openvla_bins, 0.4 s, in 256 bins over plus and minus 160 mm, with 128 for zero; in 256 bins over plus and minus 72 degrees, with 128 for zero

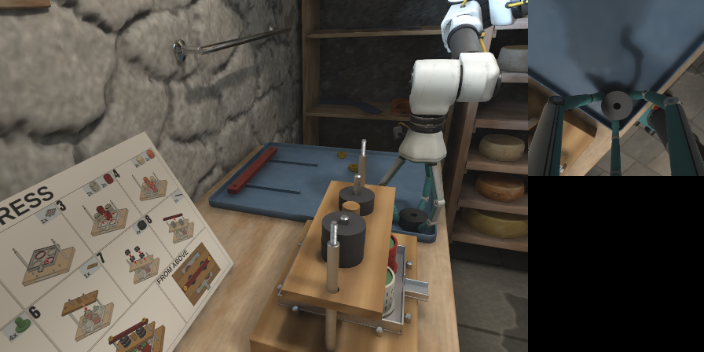R 320 92 756, 6 90 43, 97 5 -25, 48, tips 0 -29 198, 27 16 199, -27 15 199. Base. Camera 453, -6 -90 -43

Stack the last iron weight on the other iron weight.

120 80 96 128 128 128 48 128 129 127 126 127 127 130 128 127 128 128 128
